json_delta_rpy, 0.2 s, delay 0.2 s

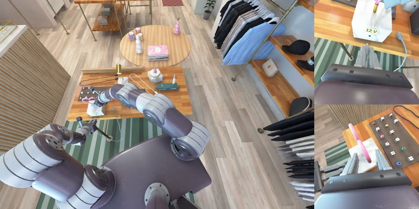R 612 203 918, 44 59 -67, 80 -60 0, 51. L 511 266 836, 73 -22 -64, -28 -96 1, 12. Base. Camera 6 -25 1668, 47 -21 -86, -40 -92 0

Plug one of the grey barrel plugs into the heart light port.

{"right": {"position": {"x": -0.2, "y": -0.5, "z": 0.1}}, "left": {"position": {"x": 0.0, "y": -0.5, "z": 0.3}, "grip": 0.01}}
